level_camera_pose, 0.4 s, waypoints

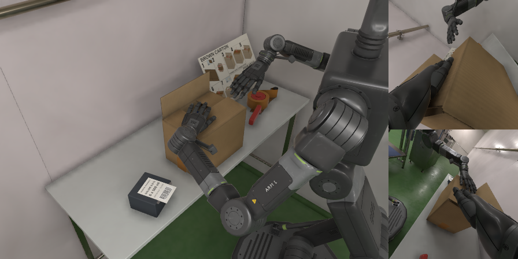R 223 727 1093, -14 98 -13, -69 -19 -70, 30, tips 56 103 74, 27 143 97, 5 153 102, -18 145 98, -40 123 85. L 1 780 934, -1 83 56, -39 51 -76, 28, tips 56 -104 74, 25 -140 101, 4 -153 102, -17 -144 97, -40 -123 85. Base. Camera 1705, -1 64 77, 100 2 0
R556682523486598487431481430030t500500500i500500500m500500500r500500500l500500500 L500695483499583556461551424028t500500500i500500500m500500500r500500500l500500500 B500500500

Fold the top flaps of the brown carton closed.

R553691519487598488430482431029t501500500i500500501m500499500 L501687483494584554470550419029t501501501i501500500
